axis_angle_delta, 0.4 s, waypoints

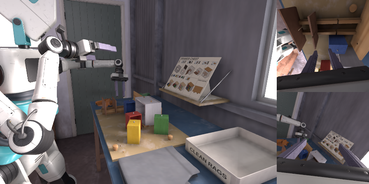R 400 79 460, 45 89 -7, 86 -42 28, 128. L 412 462 160, 10 -44 -89, 87 48 -14, 42. Base. Camera 616 -698 448, -6 97 -22, 100 6 0

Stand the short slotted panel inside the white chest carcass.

right position: 0.1 0.0 0.0
left position: -0.7 0.0 0.1; rotation: -0.06 -0.49 -0.87 17.8
base: 0.0 0.0 0.0
